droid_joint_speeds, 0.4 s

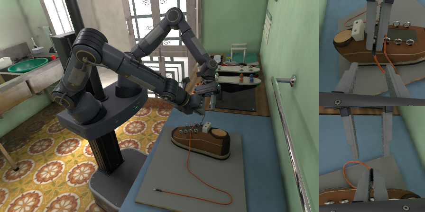R joints -16 53 9 92 8 10 89, 555 109 156, 35 58 -74, 90 2 44, 5. L joints 24 43 12 93 41 41 29, 560 160 146, 31 -73 -61, -90 -2 -43, 46. Torso joints 513. Base. Camera 877 -568 672, -54 65 -53, 80 58 -11

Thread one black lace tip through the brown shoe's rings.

[0.00, 0.00, 0.00, 0.00, 0.00, 0.00, 0.00, 1.00, 0.00, 0.01, 0.00, 0.00, 0.00, -0.01, 0.00, 0.59, 0.000, 0.000, 0.000, 0.000]
